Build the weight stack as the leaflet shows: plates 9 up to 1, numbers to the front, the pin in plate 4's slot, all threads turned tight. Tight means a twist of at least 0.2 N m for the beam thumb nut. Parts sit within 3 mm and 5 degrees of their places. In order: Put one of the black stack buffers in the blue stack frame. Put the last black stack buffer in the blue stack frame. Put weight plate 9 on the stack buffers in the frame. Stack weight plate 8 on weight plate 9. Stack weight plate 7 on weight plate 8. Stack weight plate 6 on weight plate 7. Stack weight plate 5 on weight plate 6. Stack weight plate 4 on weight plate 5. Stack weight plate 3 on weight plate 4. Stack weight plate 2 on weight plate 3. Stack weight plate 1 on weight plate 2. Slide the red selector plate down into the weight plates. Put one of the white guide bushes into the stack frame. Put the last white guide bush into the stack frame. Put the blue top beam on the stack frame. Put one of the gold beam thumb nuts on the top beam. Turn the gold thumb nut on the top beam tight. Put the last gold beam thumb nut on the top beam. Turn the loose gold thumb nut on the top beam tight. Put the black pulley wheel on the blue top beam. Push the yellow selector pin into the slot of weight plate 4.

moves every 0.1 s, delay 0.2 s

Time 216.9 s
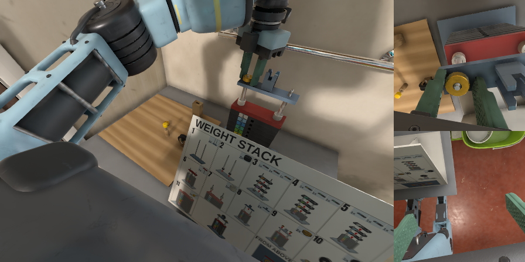C548 R584540237500600501588501453110e629521185 L537557350500600500549500413034e467523326 E527548

L501500500501444499500
L500500500501442499500
L499501501500442499500e498497500
L500500500500442499500
L500500500501442500500
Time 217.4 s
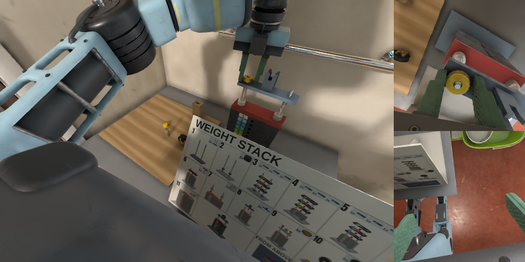C548 R584540237500600501588501453110e629521185 L537557350500600500599500484032e467522326 E527548

L500501500501442500500e501498500
L500499501501441499500
Re500501500 L500499500500441499500e499495499
L500500500500442499500
L500500500501442500500
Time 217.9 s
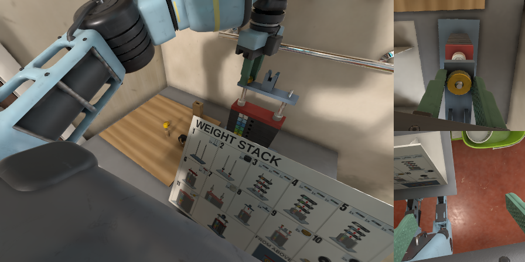C548 R584540237500600501588501453110e629521185 L537558350500600500560500580032e466520326 E527548

L500499500501442500500e499496498
L500500500500442499500
L500500500500442499500e499494498
L500501500500441499500
L500500500501442499500
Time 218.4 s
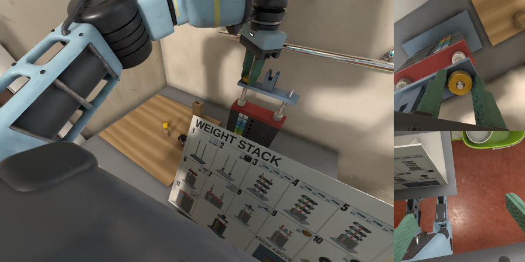C548 R584540237500600501588501453110e629521185 L537557350500600500447500585032e466518325 E527548

L500500500501446500500
L500500500500466500500
L500500500500488500500
hold
L500500500500500500500
